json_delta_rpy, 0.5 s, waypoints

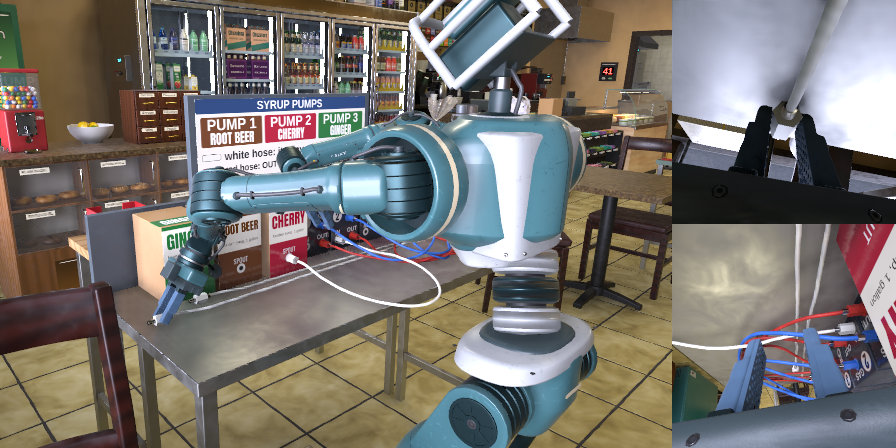R 531 -42 955, 9 -56 -82, 99 15 0, 33. L 558 396 817, 2 56 -83, -100 2 -1, 22. Base. Camera -461 844 1326, 70 -66 -27, -68 -73 2

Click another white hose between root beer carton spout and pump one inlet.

{"right": {"position": {"x": -0.3, "y": 1.8, "z": -1.7}}, "left": {"position": {"x": -6.0, "y": 4.6, "z": 35.6}, "rotation": {"roll": 0.0, "pitch": 0.0, "yaw": 0.4}, "grip": 0.00}, "base": {"forward": 0.4, "left": -0.6, "turn_left": 0.0}}
